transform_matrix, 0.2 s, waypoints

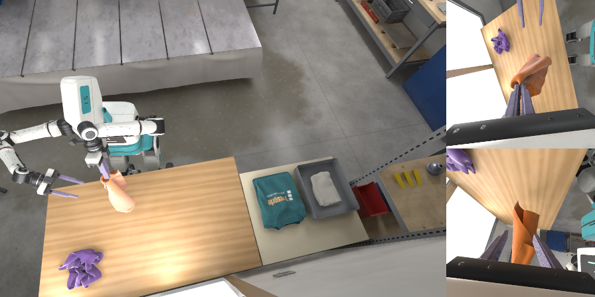R 427 -115 306, 16 85 -49, -99 14 -8, 69. L 429 115 522, 37 0 -93, -93 -1 -37, 4. Base. Camera 827 579 1592, -44 7 -90, 5 100 5
right matrix: 0.000 -0.987 0.162 0.427 -0.501 0.140 0.854 -0.115 -0.865 -0.081 -0.495 0.306; gripper: 0.069
left matrix: 0.006 -0.928 0.372 0.429 -1.000 -0.008 -0.002 0.115 0.005 -0.372 -0.928 0.522; gripper: 0.004
base: 0.000 0.000 0.000

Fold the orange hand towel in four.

right matrix: 0.000 -0.987 0.163 0.426 -0.501 0.141 0.854 -0.115 -0.865 -0.082 -0.495 0.306
left matrix: 0.007 -0.928 0.372 0.429 -1.000 -0.008 -0.002 0.115 0.005 -0.372 -0.928 0.522
base: 0.000 0.000 0.098
